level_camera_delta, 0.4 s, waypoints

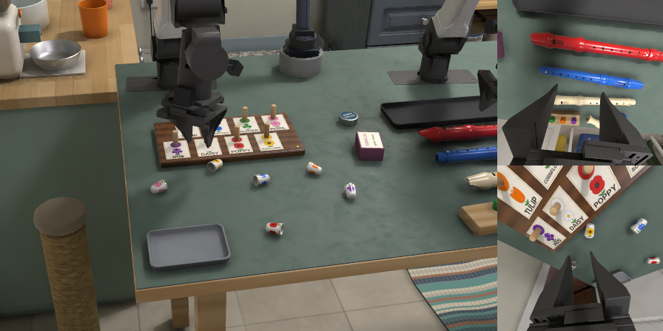R -69 610 984, -10 98 -20, 93 2 -36, 34. L 474 566 1051, -5 100 2, 99 4 9, 75. Camera 678, 2 56 83, 100 -3 0

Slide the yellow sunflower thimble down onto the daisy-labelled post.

R521521496485521504500
